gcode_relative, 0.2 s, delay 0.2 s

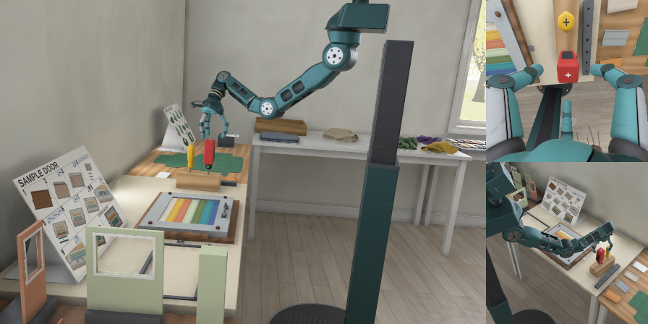R 596 -77 1053, 0 -1 -100, -36 -93 1, 84, tips 0 -51 153, 43 25 153, -43 25 153. Base. Camera -37 1610 1379, 27 -93 -24, -96 -29 7

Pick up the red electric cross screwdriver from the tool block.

G91 G1 X0.9 Y-0.6 Z-11.7 A0.0 B0.0 C0.3 S74.5
M100 (thumb) 0.0 2.5 0.0
M100 (index) -2.0 -1.9 0.0
M100 (middle) 2.1 -1.6 0.0
